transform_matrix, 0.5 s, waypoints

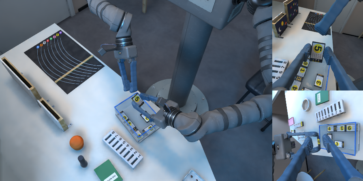R 571 61 240, 41 57 -71, 0 -78 -63, 26. L 572 113 200, 1 -92 -40, -100 -3 3, 34. Camera 944 436 1043, -40 -37 -84, -69 73 1
right matrix: 0.914 -0.001 0.406 0.571 -0.255 -0.780 0.571 0.061 0.316 -0.626 -0.713 0.240; gripper: 0.026
left matrix: 0.039 -0.999 0.013 0.572 -0.395 -0.027 -0.918 0.113 0.918 0.031 -0.396 0.200; gripper: 0.034

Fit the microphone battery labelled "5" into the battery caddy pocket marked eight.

right matrix: 0.898 0.002 0.439 0.571 -0.280 -0.769 0.575 0.085 0.339 -0.639 -0.690 0.212
left matrix: -0.002 -1.000 0.001 0.572 -0.359 0.000 -0.933 0.114 0.933 -0.002 -0.359 0.200; gripper: 0.028
